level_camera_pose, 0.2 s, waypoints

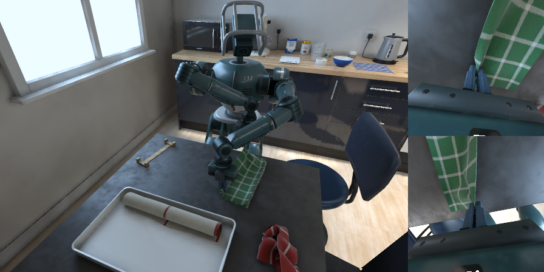R 205 624 890, 1 99 -14, -92 6 39, 3. L 82 692 678, 6 100 -4, 89 -7 -45, 6. Base. Camera 705, 0 54 84, 100 0 0
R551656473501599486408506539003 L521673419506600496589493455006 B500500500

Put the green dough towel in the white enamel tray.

R551656472501599486408506539000 L521673419506600496589493455005
